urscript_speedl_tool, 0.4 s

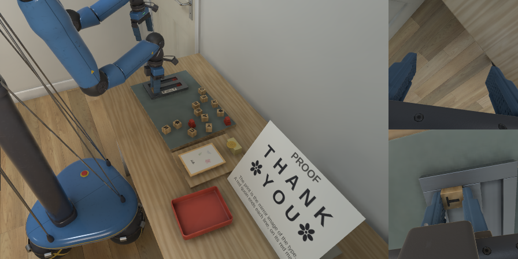R -178 773 1061, -8 100 -4, -44 0 90, 27. L -252 657 1365, 9 100 3, -44 7 -89, 94. Camera 817, 0 70 72, 100 0 0

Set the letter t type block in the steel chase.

speedl(in_tool([0.000, 0.001, 0.001, 0.00, 0.00, 0.00]), a=5) # right
rq_move(156) # right
speedl(in_tool([-0.001, 0.000, 0.000, 0.00, 0.00, 0.00]), a=5) # left
rq_move(0) # left
